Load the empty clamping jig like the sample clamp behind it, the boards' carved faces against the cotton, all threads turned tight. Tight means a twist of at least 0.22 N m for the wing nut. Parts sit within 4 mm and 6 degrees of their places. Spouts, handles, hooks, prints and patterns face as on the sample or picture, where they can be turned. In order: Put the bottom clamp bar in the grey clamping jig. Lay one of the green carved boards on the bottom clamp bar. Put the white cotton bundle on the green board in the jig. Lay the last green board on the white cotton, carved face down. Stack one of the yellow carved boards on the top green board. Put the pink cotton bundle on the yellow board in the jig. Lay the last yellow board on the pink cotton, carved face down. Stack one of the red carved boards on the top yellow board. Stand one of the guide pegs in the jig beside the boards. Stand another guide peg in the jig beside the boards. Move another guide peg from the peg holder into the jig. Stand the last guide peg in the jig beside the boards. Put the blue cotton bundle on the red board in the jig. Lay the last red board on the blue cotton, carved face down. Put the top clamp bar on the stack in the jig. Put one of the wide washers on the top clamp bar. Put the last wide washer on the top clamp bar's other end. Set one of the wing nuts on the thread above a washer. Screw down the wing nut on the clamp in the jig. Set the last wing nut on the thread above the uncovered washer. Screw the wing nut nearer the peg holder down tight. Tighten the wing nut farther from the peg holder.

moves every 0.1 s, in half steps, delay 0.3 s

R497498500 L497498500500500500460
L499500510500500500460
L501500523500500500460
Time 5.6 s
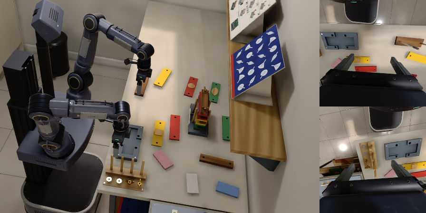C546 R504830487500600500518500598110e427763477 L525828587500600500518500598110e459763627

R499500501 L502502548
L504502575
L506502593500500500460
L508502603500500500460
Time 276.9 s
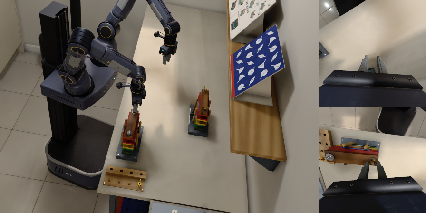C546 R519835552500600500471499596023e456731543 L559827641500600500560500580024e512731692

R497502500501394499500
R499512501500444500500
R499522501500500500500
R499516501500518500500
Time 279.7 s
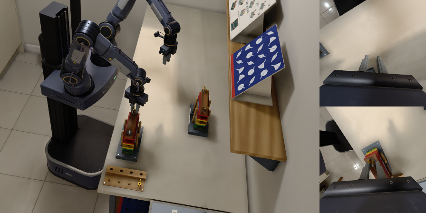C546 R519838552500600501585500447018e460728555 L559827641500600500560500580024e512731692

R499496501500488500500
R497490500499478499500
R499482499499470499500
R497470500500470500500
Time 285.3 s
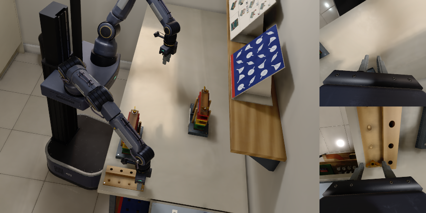C546 R533878470500600500512500599054e479780512 L559827641500600500560500580024e512731692

hold
hold
hold
hold
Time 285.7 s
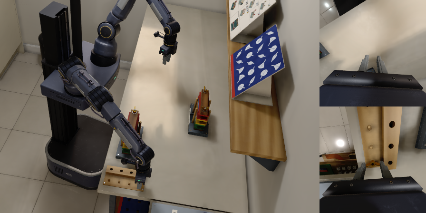C546 R533878470500600500511500599041e479780512 L559827641500600500560500580024e512731692

R499482501
R497466503
R496446510
R492436523
R485426543
R477424560e461420524
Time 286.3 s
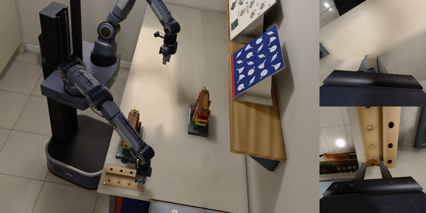C546 R532874470500600500511500599041e478776513 L559827641500600500560500580024e512731692

R472418572
R472420572
R473416573
R472418572
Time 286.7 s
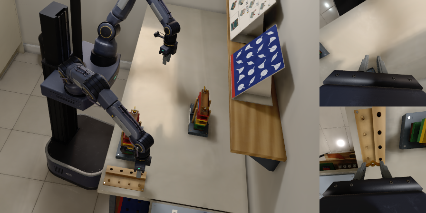C546 R529859479500600500511500599041e471760518 L559827641500600500560500580024e512731692

R473418573
R472420572
R472420575
R472424575
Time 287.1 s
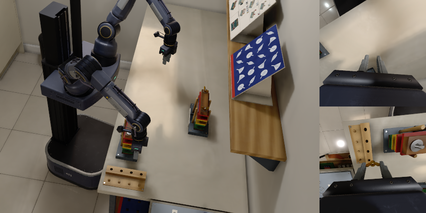C546 R523843494500600499511500599041e461744528 L559827641500600500560500580024e512731692

R473438570
R475452562
R483482542
R491506522
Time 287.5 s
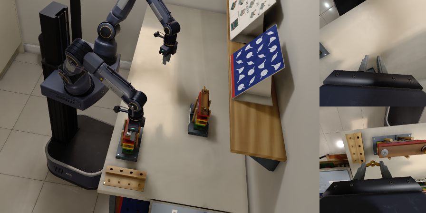C546 R518827509500600500511500599041e451734537 L559827641500600500560500580024e512731692

R496518507
R497516503
R499508501
hold
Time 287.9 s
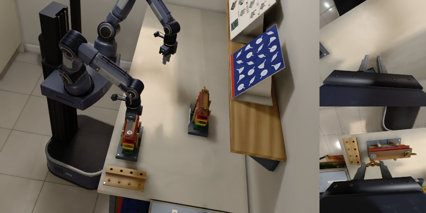C546 R515825516500600500511500599041e449732539 L559827641500600500560500580024e512732692

hold
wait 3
R497510500
R497522500
R496530502
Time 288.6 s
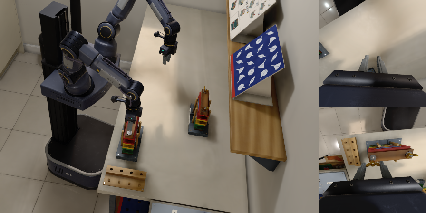C546 R515826516500600500511500599041e449732539 L559827641500600500560500580024e512731692

R497526503
R497520503
R499514501
R499514501
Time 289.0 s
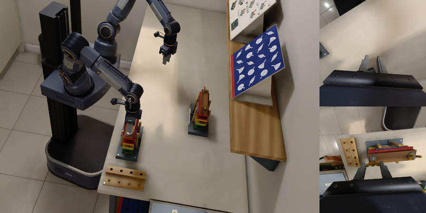C546 R515832516500600500511500599041e451733538 L559827641500600500560500580024e512732692

R499514501
R499514501
R497514500
R497508500
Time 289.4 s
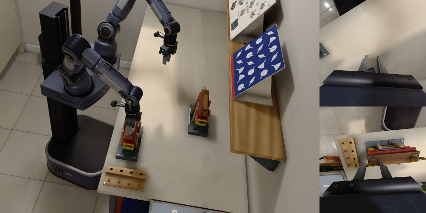C546 R515835516500600500511500599041e452734537 L559827641500600500560500580024e512731692

R499502501
hold
hold
R499500501500540500500
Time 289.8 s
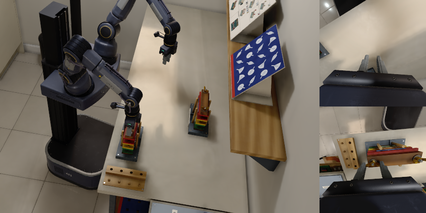C546 R515837516500600500511500599041e453735536 L559827641500600500560500580024e512731692

R499500501500580500500
R499500501500598500500
R499500501500602500500
R499500501500604500500
R499500501500602500500
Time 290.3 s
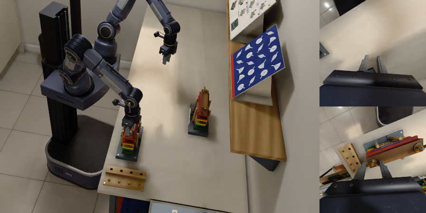C546 R515837516500600500553500585041e454734538 L559827641500600500560500580024e512732692

R499500501500600500500
R499500501500602500500
R499500501500600500500
R499500501500596500510
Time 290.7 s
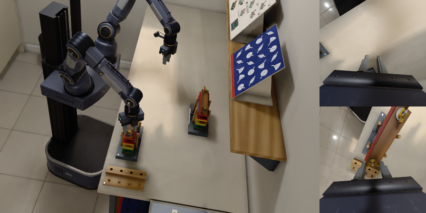C546 R515837516500600500596500528041e456733541 L559827641500600500560500580024e512732692

R499500501500562500508
hold
hold
R499498501500492500500
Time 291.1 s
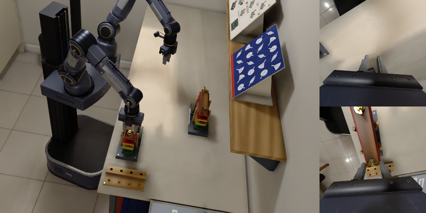C546 R515837516500600500595500467045e458732544 L559827641500600500560500580024e512732692

R499498501500456500500
R497494500500420500500
R497484500500420500500
R499478501500438500500
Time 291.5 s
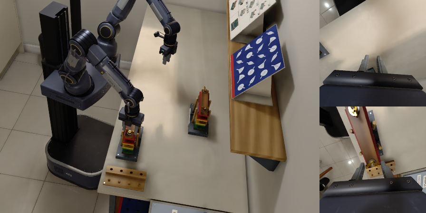C546 R515837516500600500597500477049e458732543 L559827641500600500560500580024e512731692

R499482501500428500500e484502488
R497490500500408500500
R499496499500394500500
R499498501500392500500
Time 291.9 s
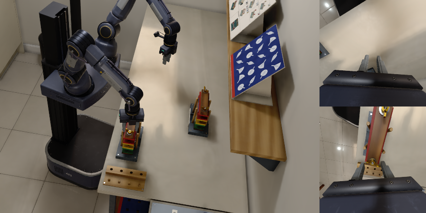C546 R515834516500600500595500530049e455732542 L559827641500600500560500580024e512731692

R499498501500392500500
R499498501501390499500
R499498501500392500500
R499500501500390500500
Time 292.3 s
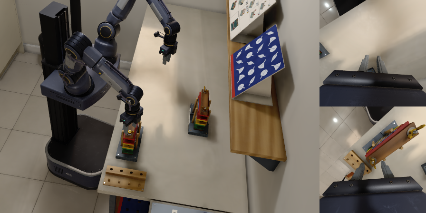C546 R515834516500600500548500588049e453733539 L559827641500600500560500580024e512731692

R499500501500392500500
R497498500500392500500
R497498500500392500500
R497498500500390500500
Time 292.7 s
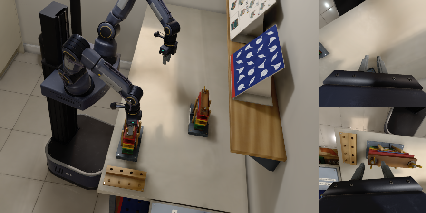C546 R515834516500600500473500596049e451735536 L559827641500600500560500580024e512731692

R499500501501394499500
R499498501501392499469
R499498501500390500500
R499498501499390499500
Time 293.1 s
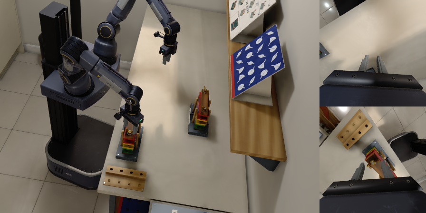C546 R515834516500600500414500551049e450736534 L559827641500600500560500580024e512731692

R499500501499390499500
R497500503500392500500e491512481
R499498501500394500500
R497500500500404500500
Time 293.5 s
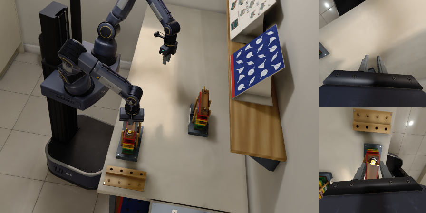C546 R515834516500600500403500475027e448737531 L559827641500600500560500580024e512731692

R497512500500452500500
R499522501500504500500
R499516501500518500500
hold
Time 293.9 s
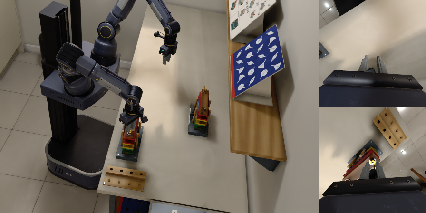C546 R515835516500600500435500424018e447739528 L559827641500600500560500580024e512731692

hold
hold
R499500501500542500500
R499500501500584500500
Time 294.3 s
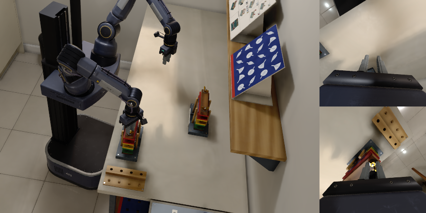C546 R515837516500600500429500429018e448740528 L559827641500600500560500580024e512731692

R499498501500604500500
R499498501499604499500
R499498501499602499500
R499498501500604500500
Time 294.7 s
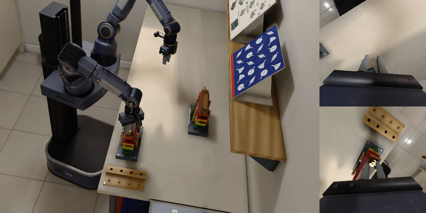C546 R515837516500600500405500470018e449739530 L559827641500600500560500580024e512731692

R499498501500604500500
R499498501500604500500
R499498501500606500500
R499498501500606500500
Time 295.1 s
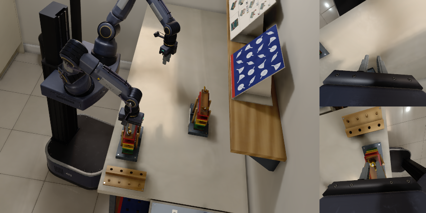C546 R515837516500600500409500542018e450737533 L559827641500600500560500580024e512731692

R499498501500606500500
R499498501500604500500
R499498501500604500500
R499498501500604500500
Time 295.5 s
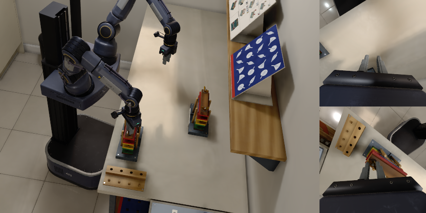C546 R515837516500600500462500593018e452735536 L559827641500600500560500580024e512731692

R499498501500604500500
R499498501500606500500
R499500501500606500500e507498507
R499498501500590500505
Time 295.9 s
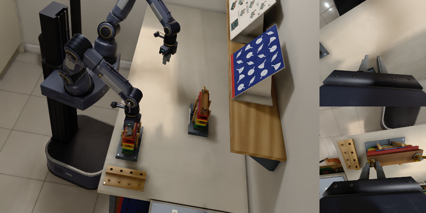C546 R515837516500600500534500594018e454734538 L559827641500600500560500580024e512731692

R499498501500518500500
R499494501500446500500
R497486500500426500500
R497480500500438500500
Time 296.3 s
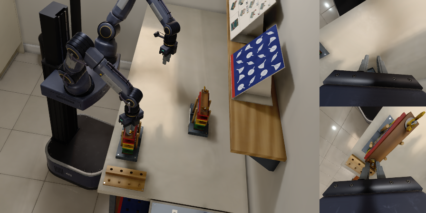C546 R515837516500600500577500564024e455733540 L559827641500600500560500580024e512731692

R499484501500424500500
R499492501500400500500
R497496500500386500500
R497498500500384500500
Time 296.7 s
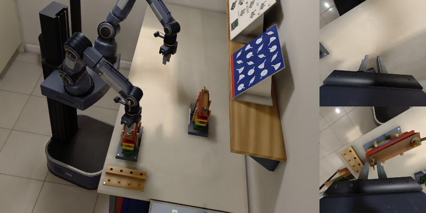C546 R515834516500600500534500594023e453733539 L559827641500600500560500580024e512731692

R499498501500382500500
R499498501500382500500
R499498501500386500500
R499500501501386499495
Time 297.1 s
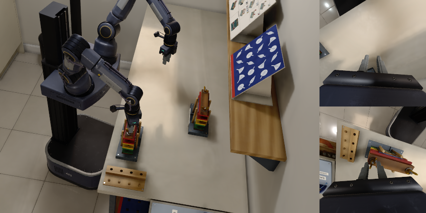C546 R515834516500600500454500589023e451735536 L559827641500600500560500580024e512731692

R499500501501382499500
R499498501500384500500
R499498501499384499500
R497498500499384499500
